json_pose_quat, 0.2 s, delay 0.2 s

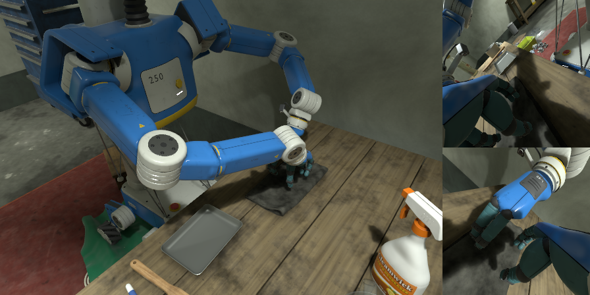R 539 118 54, 0 0 -100, 10 100 0, 60, tips 15 10 125, 21 84 125, 4 85 126. L 462 145 52, 0 0 -100, 8 100 0, 59, tips 15 -10 124, 21 -84 125, 4 -84 125. Base. Camera 809 -556 685, -53 62 -58, 79 61 -6
{"right": {"position": [0.539, 0.118, 0.054], "rotation": [0.000, 0.048, 0.999, 0.002], "gripper": 0.060, "thumb": [0.015, 0.010, 0.125], "index": [0.021, 0.084, 0.125], "middle": [0.004, 0.085, 0.126]}, "left": {"position": [0.462, 0.145, 0.052], "rotation": [0.001, 0.042, 0.999, -0.001], "gripper": 0.059, "thumb": [0.015, -0.010, 0.124], "index": [0.021, -0.084, 0.125], "middle": [0.004, -0.084, 0.125]}, "base": [0.000, 0.000, 0.000]}

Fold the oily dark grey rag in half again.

{"right": {"position": [0.545, 0.131, 0.014], "rotation": [0.001, 0.046, 0.999, 0.001], "thumb": [0.015, 0.010, 0.124], "index": [0.021, 0.085, 0.126]}, "left": {"position": [0.458, 0.133, 0.012], "rotation": [0.000, 0.044, 0.999, -0.003], "gripper": 0.060, "thumb": [0.015, -0.010, 0.125], "middle": [0.004, -0.085, 0.126]}}
